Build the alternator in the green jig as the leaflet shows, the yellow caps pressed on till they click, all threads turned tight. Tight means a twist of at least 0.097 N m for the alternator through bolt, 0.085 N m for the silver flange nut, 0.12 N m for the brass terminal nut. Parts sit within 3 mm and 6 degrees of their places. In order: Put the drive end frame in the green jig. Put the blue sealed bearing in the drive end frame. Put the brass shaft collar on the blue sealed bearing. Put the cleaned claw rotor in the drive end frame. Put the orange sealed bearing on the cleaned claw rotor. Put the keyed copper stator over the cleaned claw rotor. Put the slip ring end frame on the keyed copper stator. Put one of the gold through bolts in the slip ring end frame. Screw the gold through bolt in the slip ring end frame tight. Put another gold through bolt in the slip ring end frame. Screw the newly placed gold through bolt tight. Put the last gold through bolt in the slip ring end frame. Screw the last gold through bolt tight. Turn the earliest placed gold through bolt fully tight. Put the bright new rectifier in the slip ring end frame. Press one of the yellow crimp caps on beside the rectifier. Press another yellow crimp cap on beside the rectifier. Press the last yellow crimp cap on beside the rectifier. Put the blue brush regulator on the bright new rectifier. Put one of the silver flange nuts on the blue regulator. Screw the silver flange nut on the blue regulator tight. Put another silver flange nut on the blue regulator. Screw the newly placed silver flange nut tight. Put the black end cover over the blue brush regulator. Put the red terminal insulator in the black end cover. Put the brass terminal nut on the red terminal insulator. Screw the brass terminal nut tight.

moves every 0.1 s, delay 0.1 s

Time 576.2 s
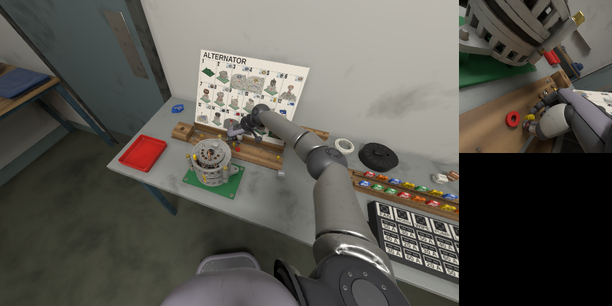C555 R509650369500600500400500509005t512527604i513552606m505537562r491533555e565592305 E494554

Rt500504500i501496500
Ri500496500
Rt500502499i500497499
Rt501506498i501493497m500500499r500501499
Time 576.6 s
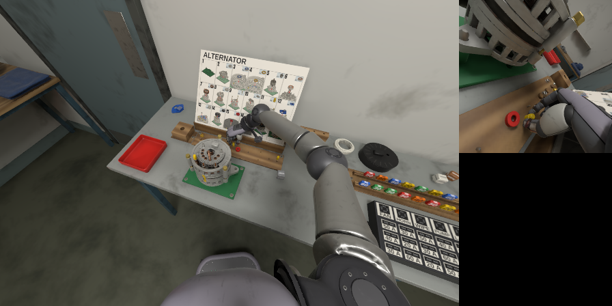C555 R509650369500600500400500509002t512529605i513550606m505537562r491533555e565592305 E494554

Rt501509497i502490496m500500497r500500497
Rt501509497
Rt501510497m500500497r500500498
Ri501491497m500500497r500500498
